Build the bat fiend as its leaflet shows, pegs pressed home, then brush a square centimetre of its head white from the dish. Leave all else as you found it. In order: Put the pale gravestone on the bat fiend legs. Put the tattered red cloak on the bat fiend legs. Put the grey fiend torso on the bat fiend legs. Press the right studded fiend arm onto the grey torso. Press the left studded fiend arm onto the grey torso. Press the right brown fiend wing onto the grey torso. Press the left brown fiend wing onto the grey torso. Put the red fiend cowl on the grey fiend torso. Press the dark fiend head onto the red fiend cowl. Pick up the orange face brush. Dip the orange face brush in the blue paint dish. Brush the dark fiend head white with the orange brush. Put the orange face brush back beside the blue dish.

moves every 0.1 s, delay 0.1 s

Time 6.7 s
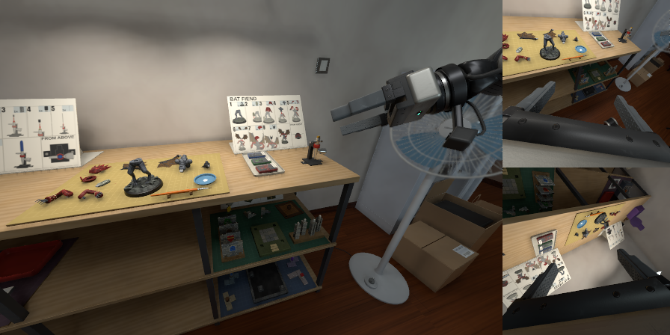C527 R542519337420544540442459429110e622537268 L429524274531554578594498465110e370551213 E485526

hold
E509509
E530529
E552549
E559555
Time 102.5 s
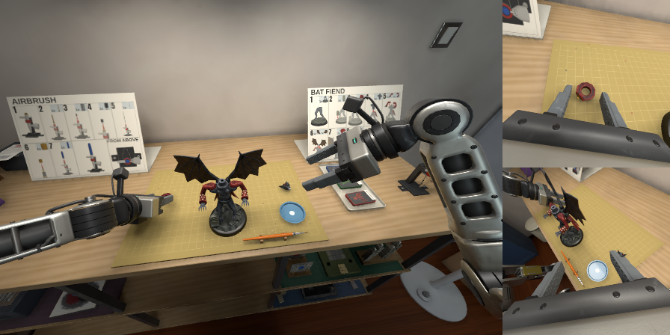C541 R531566323433571523533500594085e599577269 L427606339507564577600500491052e372549250 E500540

L500506507
L500503504
L500501502
hold
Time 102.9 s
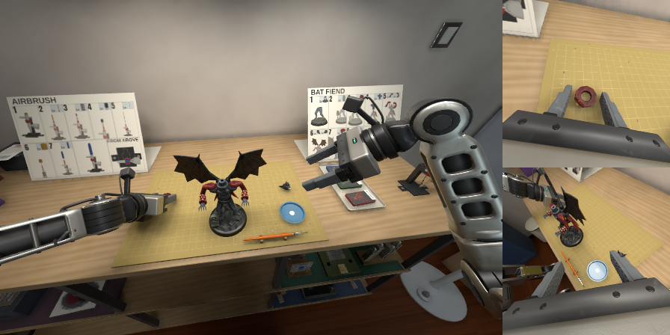C541 R531566323433571523533500594085e599577269 L427609342507564577600500491052e374551252 E500540

hold
L500500500500500500460
L500500500500500500460
L500500500500500500460
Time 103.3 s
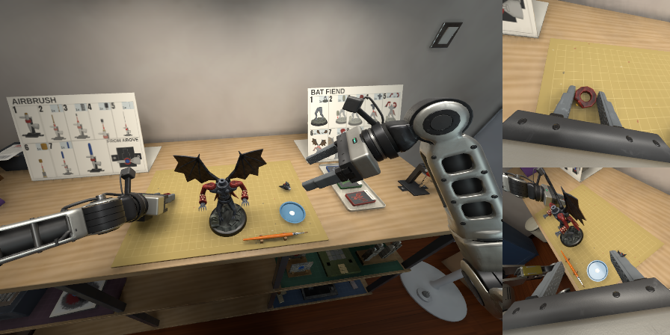C541 R531566323433571523533500594085e599577269 L427609342507564577600500491039e374551253 E500540

hold
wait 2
R495496505499501503467 L500492500
R490491510497502507500 L500484501
R484483517494504513500 L502476507498498496500
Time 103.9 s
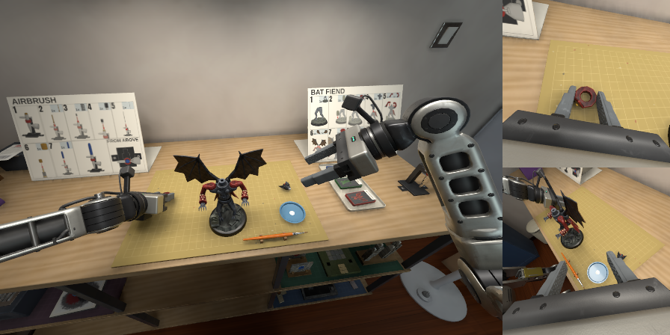C541 R529565324431569523534502594058e598577270 L427607342507563577600500491039e373551252 E500540

R480478524492506518500 L505472513497496490500
R479475527490508521500 L509471519495495483500
R480473526489509521500 L511472522493493478500
R481473523488510521500 L515471521492492476500e505493517
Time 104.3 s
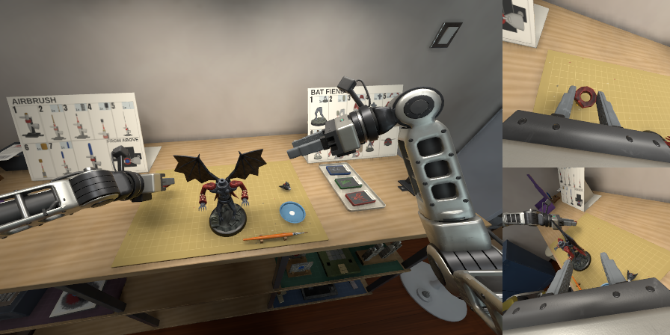C541 R521555334417551522539525589052e590578276 L429595348514566574598481498039e373548255 E500540

R483474521488510521500 L519472517491491476500
R485476519488511521500 L523471514491491476500
R486476518488511520500 L526470511491491476500
R486477516488511520500 L528468510491491476500
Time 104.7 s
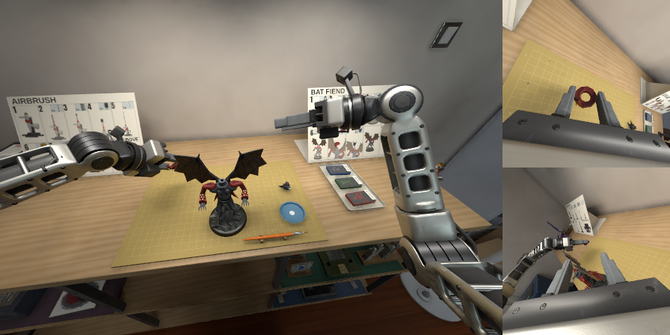C541 R514544343409529528540552575052e581580281 L438582356529568568584449515039e376546262 E500540

R487478515489512521500 L531467508490491476500
R487479514490512521500 L533466507490492476500
R487480514490511520500 L535466505490492476500
R489484512492510517500 L536465504490492476500
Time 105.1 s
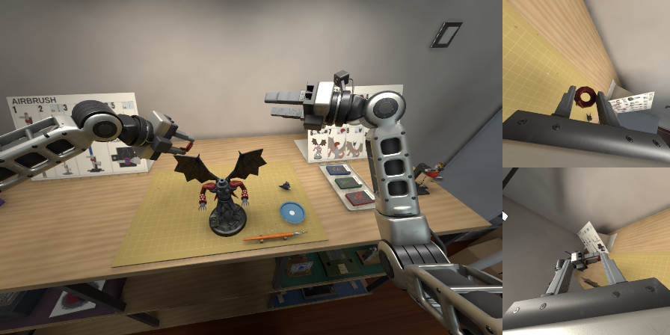C541 R508534350409506541532575558052e573584281 L452568359545564562558426534039e380546270 E500540

R492488510495508513500 L538464503490492476500
R495493506497504508500 L540463502490492476500
R498497502 L540463501490492476500
L541462500491493476500
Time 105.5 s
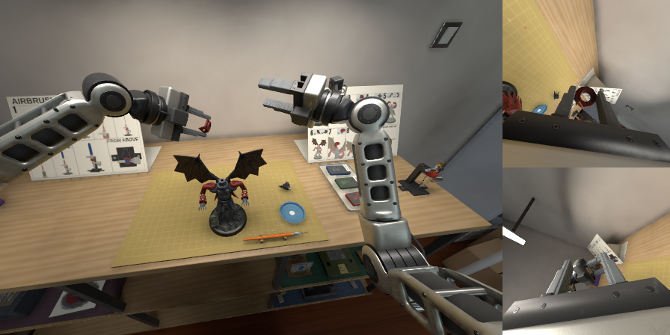C541 R505530354413495549523584550052e566587280 L469552360559555559524418552039e387546279 E500540

R500500500 L542462499491494476500
L540464499491495477500
L536468499492495479500e519499516
Re496501499 L527478500494496485500e514498512
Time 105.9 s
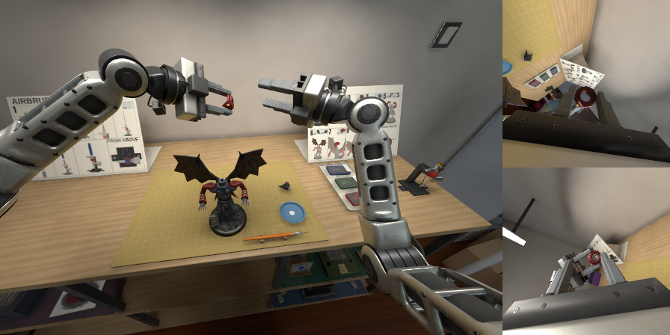C541 R505530354413495549523583550052e565587280 L486536360571541558491424564039e395547287 E500540

L518488501497498491500
L509494501
L503498500500500498500
hold
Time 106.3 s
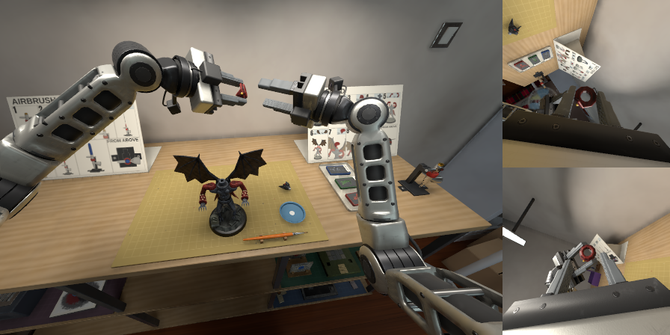C541 R505530354413495549523583550052e564587280 L493531360573534559480428567039e400546291 E500540

L500500500499500500500
hold
hold
L500501500
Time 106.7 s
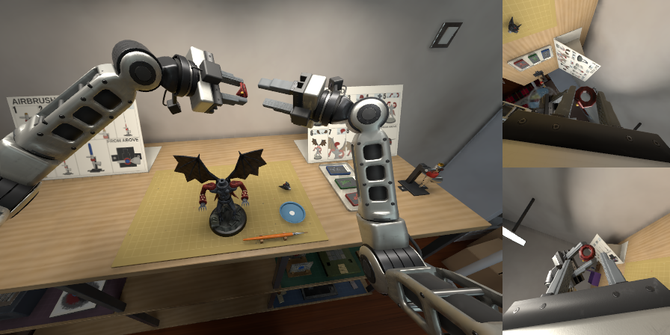C541 R505530354413495549523583550052e564587280 L493531360574535558480429567039e400546291 E500540

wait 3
R496500502
R491500504500500501500
R486499507500499501500
R483499510500498501500
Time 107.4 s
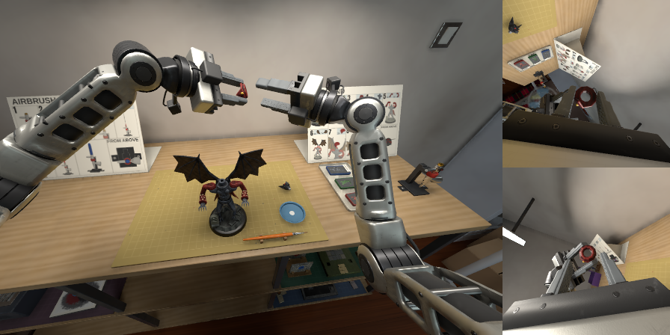C541 R503530354413494549523584550052e563587281 L493531360574535558480429567039e400546291 E500540

R483499510
R485500508
R488499506
R490499505
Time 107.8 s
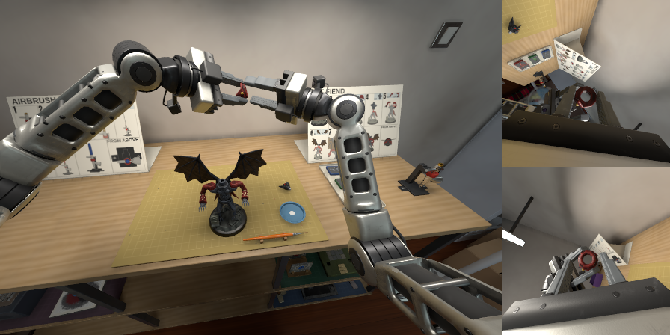C541 R496530358412493548521584550052e559585284 L493531360574535558480429567039e400546291 E500540

R494500503
R498500501
hold
R500500500499500500460
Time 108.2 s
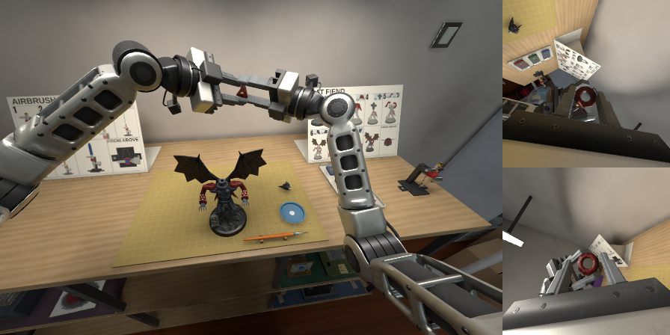C541 R493530360412493548521584550052e557584285 L493531360574535558480429567039e400546291 E500540

R500500500499500500460
R500499499500499500462
hold
hold
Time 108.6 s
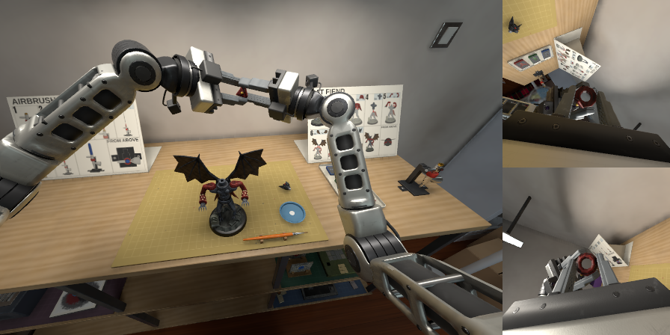C541 R493530360412494548521584550038e557584285 L493531360574534558480429567039e400546291 E500540

hold
L500501501500500500514
hold
R500500500500500500500
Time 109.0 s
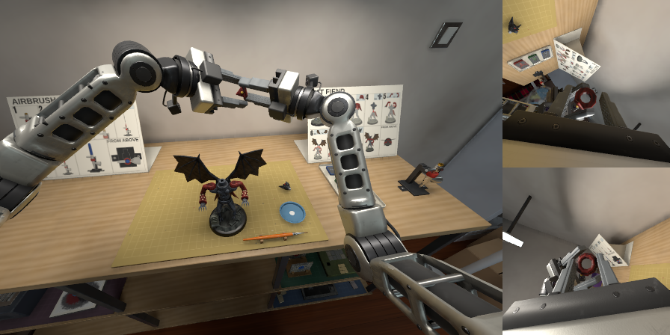C541 R493530360412494547521584550038e557583285 L493532360573534558480429567053e400546291 E500540

hold
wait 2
L495497495
L488494490
L481491485
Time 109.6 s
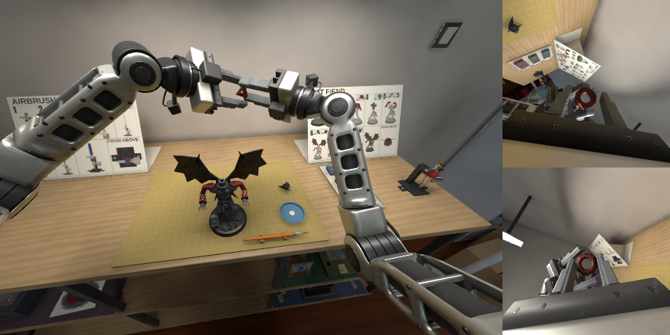C541 R493530360412494547521584550038e557583285 L492531359574534558480429567053e400546291 E500540

R500500499500500499500 L476490481500501499500
R499501493501499495500 L468491477501505496500
R497501485502498489500 L461495474502509492533
R491506474502497483500 L456502473504512489500
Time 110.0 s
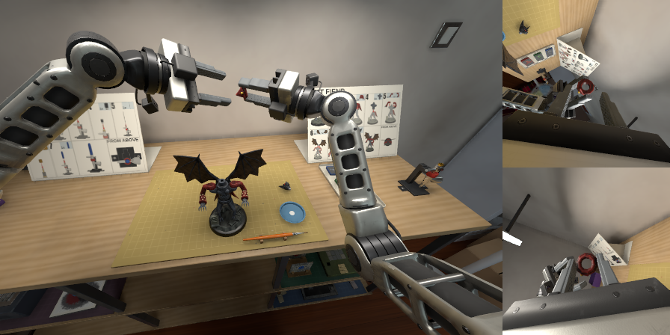C541 R493530359412496547523583551038e558583285 L482527351576532556480429567053e390546283 E500540

R486512465503496480500 L454508473505513488500
R482518459504496477500 L453513473507513490500
R481522458505496475500 L454517473508513493500
R482525460505496474500 L456522473510512497500
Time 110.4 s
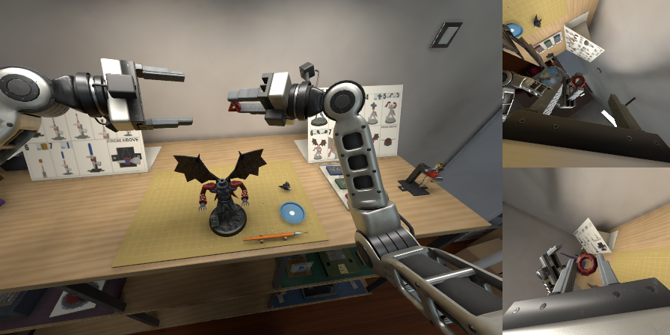C541 R487534345412520543543571556038e563581287 L462530339589516544481427566086e378553262 E500540

R483526464505495474500 L458526472511510502500
R486527469505496475500 L461530470511508509500e492502463
R489527474505496475500 L464533469512506515500e494502464
R493528480504497474500 L470534470511505520500
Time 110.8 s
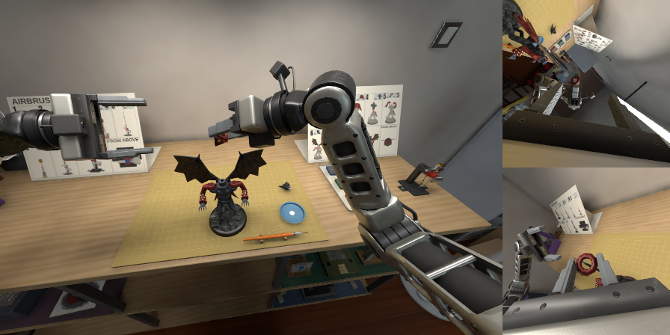C541 R480546329423549541562545564038e564576290 L444540327594513532492418556086e373557244 E500540

R496529485503498474500 L476534473509503524500
R500531491503498474500 L483531478508501526500
R504531496502499475500 L487528481507500527500
R504526500500500481500 L490525485505499527500
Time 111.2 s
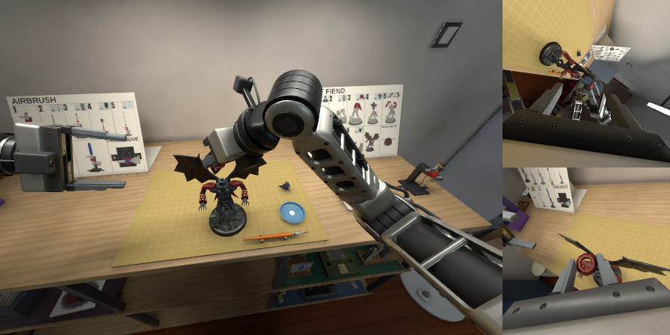C541 R478558322445572542572515568038e561568296 L434554316586539532523413543086e372557232 E500540

R503519501499500489500 L493523489504498526500
R502510501500500494500 L496519494503498522500e497488496
R501504500e503495502 L499513498502498517500
Re505493503 L500507500501499510500
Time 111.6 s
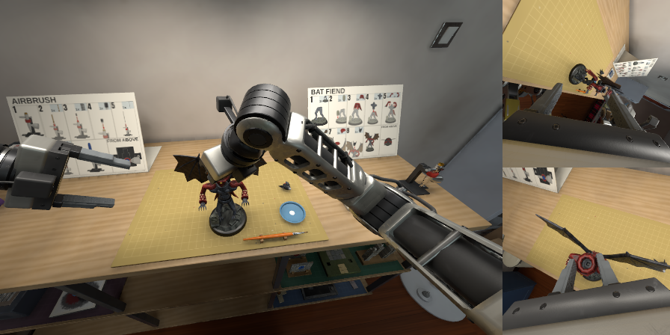C541 R480567322461582542573500568038e559565297 L430564311566565538553424538086e372555227 E500540

R500500500 L500503500
hold
L500501500
hold
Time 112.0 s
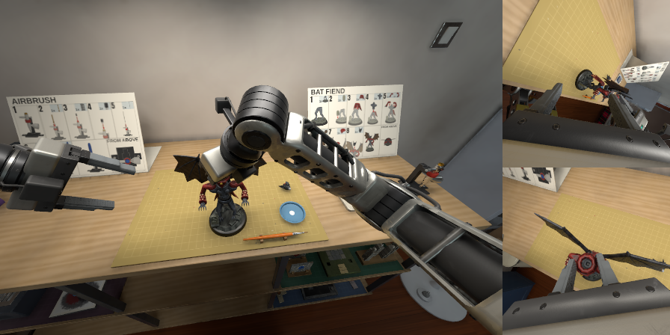C541 R480567322461582542573500568038e560563298 L431566311560570539559429538086e371553228 E500540

L500500500500500501500
hold
hold
R500504500499499500500
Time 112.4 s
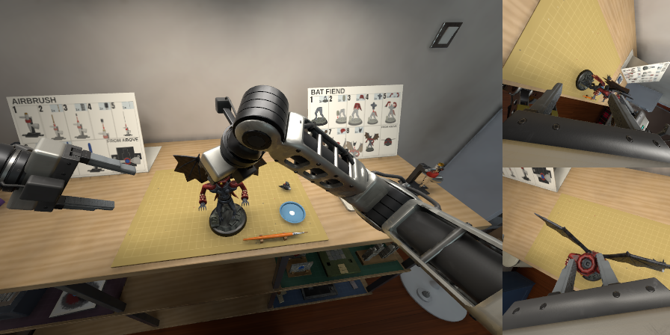C541 R480567322461582542573500568038e560563298 L431566311559571539560429538086e371553228 E500540

R500508500
R500508501
R500506500
R500504500
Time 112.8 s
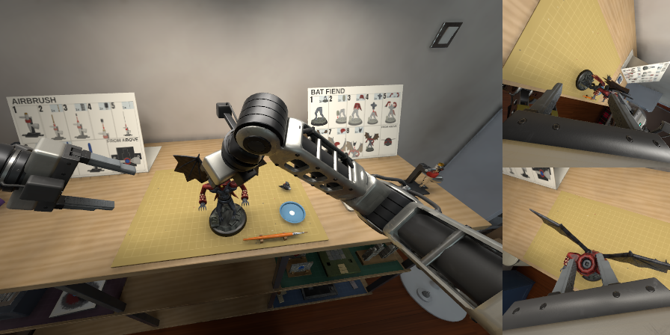C541 R480570322461582541573500569038e561565297 L431566311559571539560429538086e371553228 E500540

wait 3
R500500500
hold
hold
R500502500
R500504500
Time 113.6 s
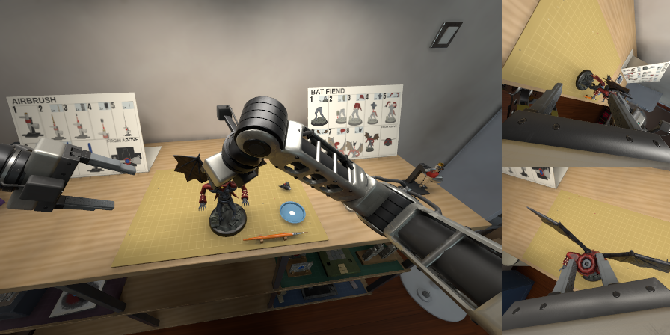C541 R480571322461582541573501569038e561565297 L431566311559571539560429538086e371553228 E500540

R500505500
R500504500500500500510
R500502500500500500506
R500501500
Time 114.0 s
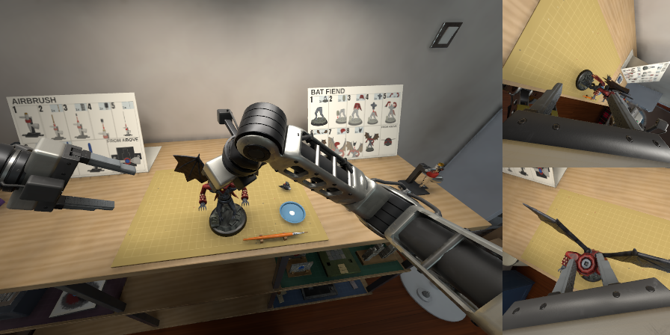C541 R480572322460582541573501569048e562566297 L431566311559571539560429538086e371553228 E500540

hold
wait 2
R504494497
R508487493
R514483491500499500500e512487504
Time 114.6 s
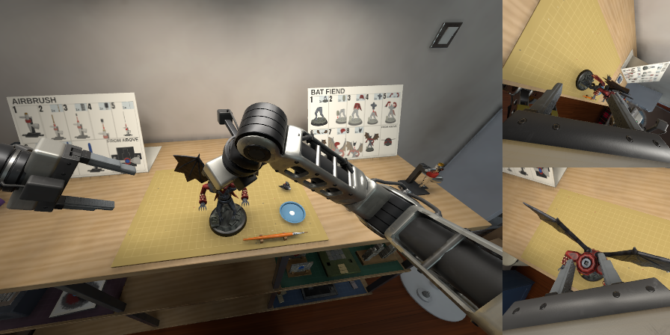C541 R480572322461582541573500569044e562566297 L431566311559571539560429538086e371553228 E500540

R522485491498498500500e525482504
R534501497495497500500e539494494
R544519504491496500497
R547530513489496499500
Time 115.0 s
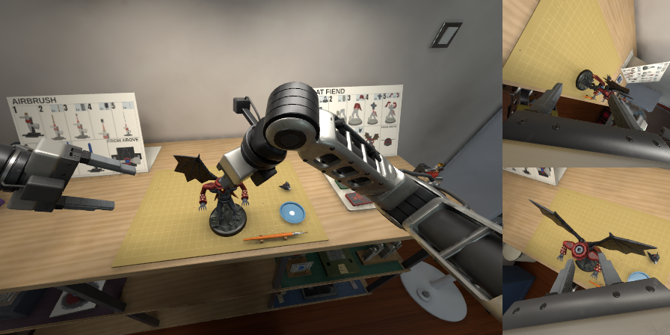C541 R490567319460583538571503570044e572562297 L431566311559571539560429538086e371553228 E500540

R546533520489498497500
R544532527490501494500
R542531532490504491500
R538529537490507489500
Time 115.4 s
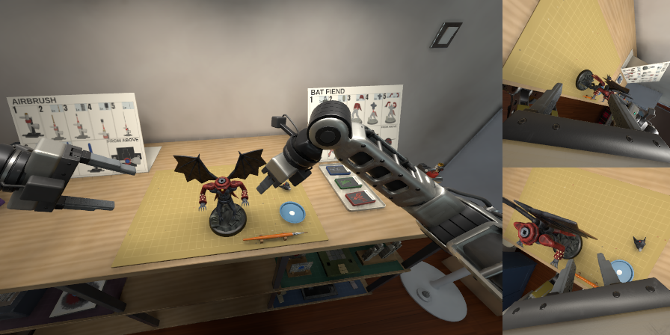C541 R510581327462590523569511571041e588566288 L431566311559571539560429538086e371553228 E500540

R535527540490510487500
R529523541490513485500
R523520539491515485500
R515516528493514487500
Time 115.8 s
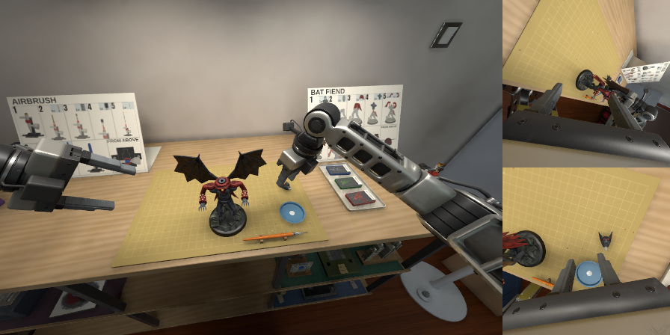C541 R525593343482598511580508559041e585562291 L431566311559571539560429538086e371553228 E500540

R508512516495510490500
R502507508497506494500
R500503504499503497500
hold
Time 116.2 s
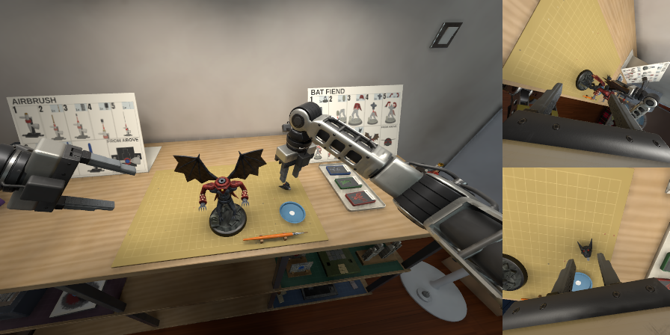C541 R530598352497600504589501546041e577559296 L431566311559571539560429538086e371553228 E500540

hold
hold
R500506500
R500513500
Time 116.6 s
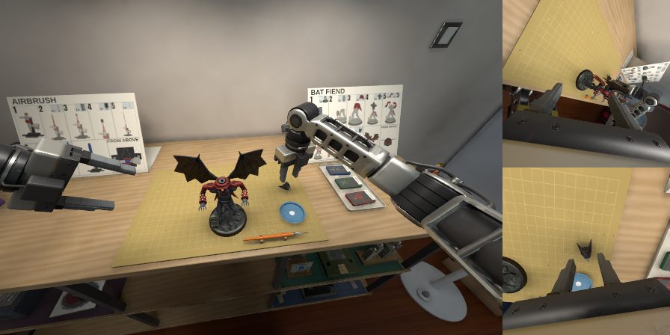C541 R530598352498600504589500545041e577559297 L431566311559571539560429538086e371553228 E500540

R500519500501501499500
R499521501
R499518501
R500514501
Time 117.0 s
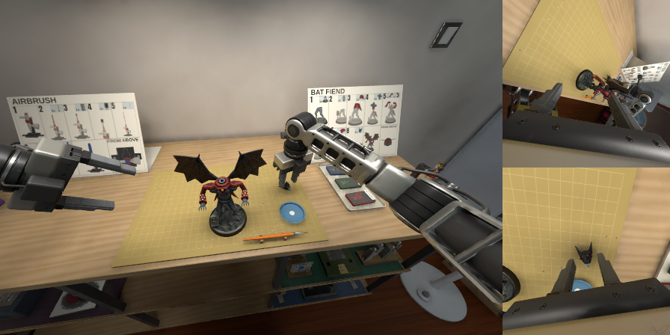C541 R530605352499600505590499544041e576562295 L431566311559571539560429538086e371553228 E500540

R500508500
R500504500
R500501500
hold
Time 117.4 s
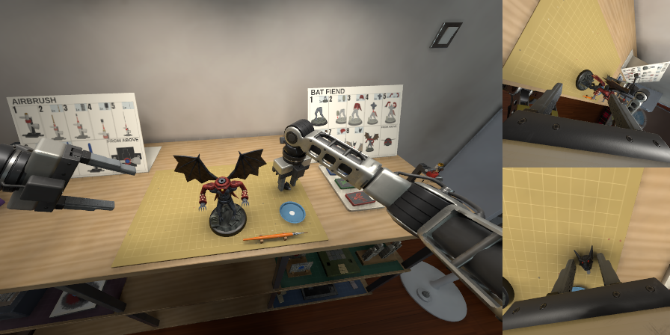C541 R530609352499600505590499544041e576563295 L431566311559571539560429538086e371553228 E500540

R500500500500500500460
hold
hold
hold
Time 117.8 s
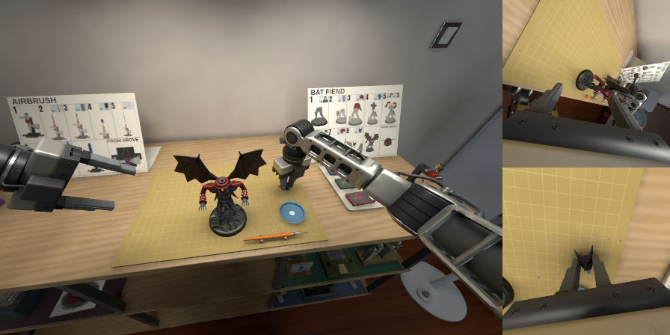C541 R530609353499600505590498544023e576563295 L431566311559571539560429538086e371553228 E500540

hold
hold
R500492500
R500485499
R502482494505498499500
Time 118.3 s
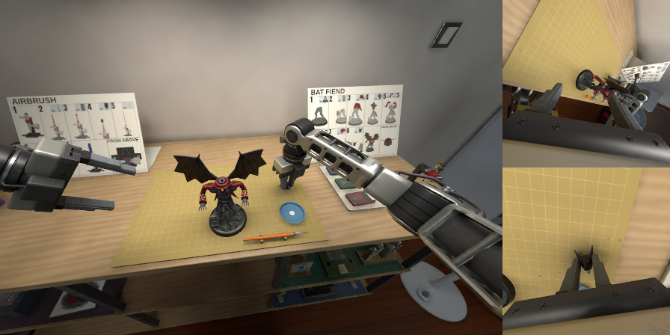C541 R530607352499600505590499544023e576563295 L431566311559571539560429538086e371553228 E500540

R505485488510497497500
R505491486517495495500
R503495487523493494500
R501496487526492494500
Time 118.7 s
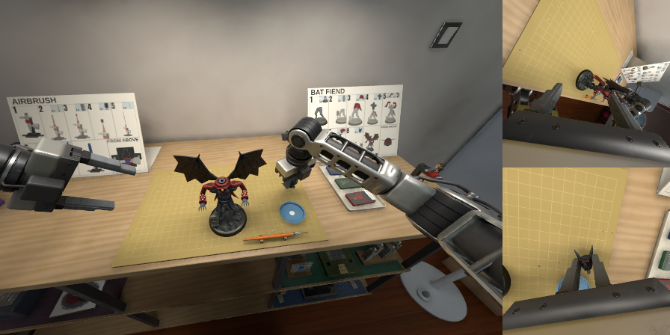C541 R531602348504597524586485548023e583563292 L431566311559571539560429538086e371553228 E500540

R499494487527491496500
R496492487527491499500e524505480
R494491486526492501500e522505480
R491489486526492503500
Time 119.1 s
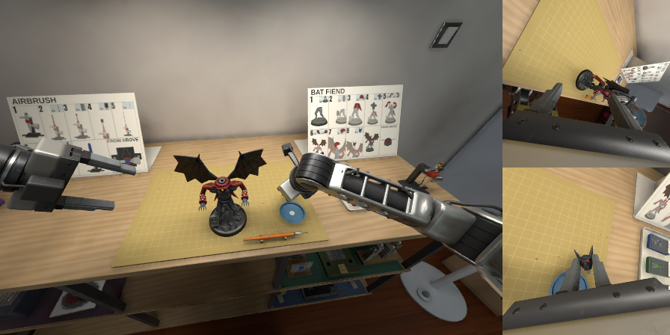C541 R530599342502579561579461547022e594566283 L431566311559571539560429538086e371553228 E500540

R489486486526492505500
R487483486526493507500
R484481485526494510500
R482478485525495513500
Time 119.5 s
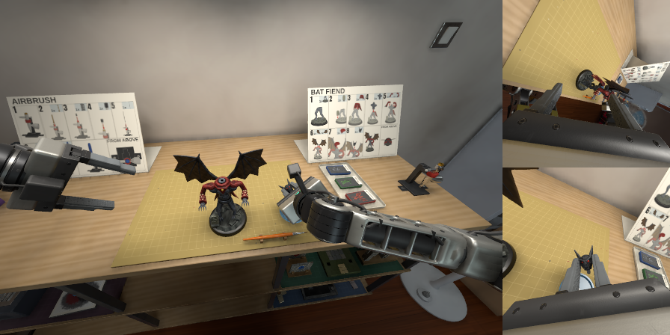C541 R525592336489550586578451538022e601570274 L431566311559571539560429538086e371553228 E500540

R481476486524496515500e501514483
R479475486523497517500e494517487
R477473487521498519500e487521490
R475472488520500520500e479524494
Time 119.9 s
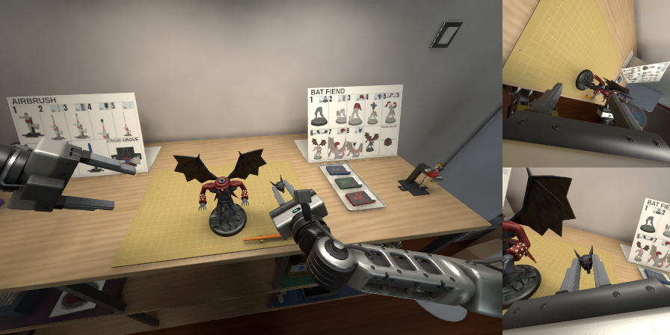C541 R516582329477514596587460527022e601577266 L431566311559571539560429538086e371552228 E500540

R474470488519501521500e471525498
R472469489518503522500e463526501
R469467490516503522500e454525505
R462466491513503519500e445522509
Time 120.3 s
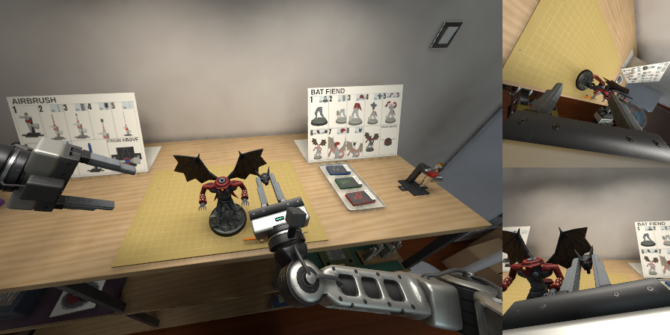C541 R505569324480480596597484517022e589588265 L431566311559571539560429538086e371553228 E500540

R457468493510503515500e439516511
R455478496505502508500e442509510
R457491498e453504507
R472504499500500500500
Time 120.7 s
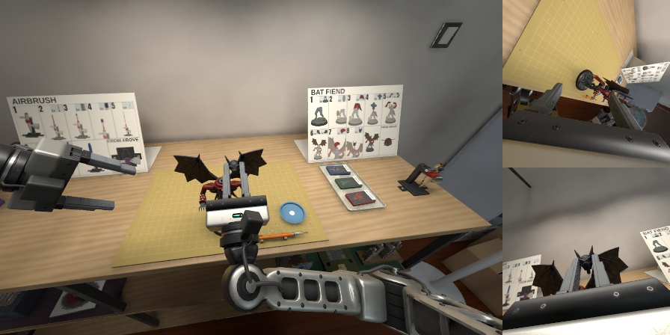C541 R486558322489466593599500512022e565595269 L431566311559571539560429538086e371552228 E500540

R487511500
R497510500
R499505501
hold
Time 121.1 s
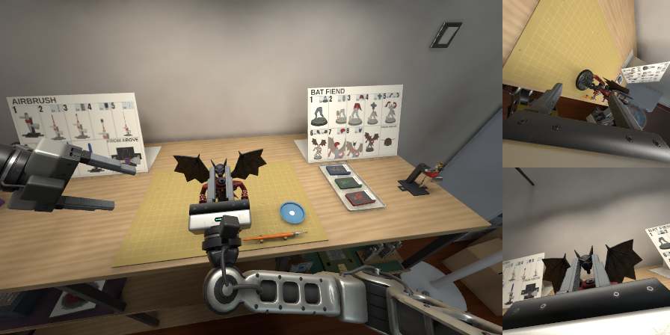C541 R481561322489466593599500512022e557596269 L431566311559571539560429538086e371553228 E500540

R500501500
hold
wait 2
R500503500502499501500
R501506499503498502500
